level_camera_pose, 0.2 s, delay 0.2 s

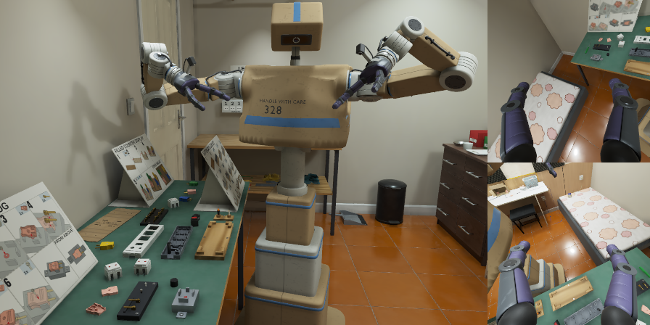R -93 91 1171, 79 48 -37, -48 14 -86, 126, tips 0 -72 147, 0 71 147. L 294 64 990, -62 57 -54, -42 35 84, 126, tips 0 75 146, 0 -74 147. Base. Camera 587, 0 24 97, 100 0 0
R477523543579548463452514414126t500500500i500500500 L573516497438557446458535584126t500500500i500500500 B500500500

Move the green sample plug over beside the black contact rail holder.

R474541558572560466452509413093t500515500i500479500 L573516498438556446458535584126
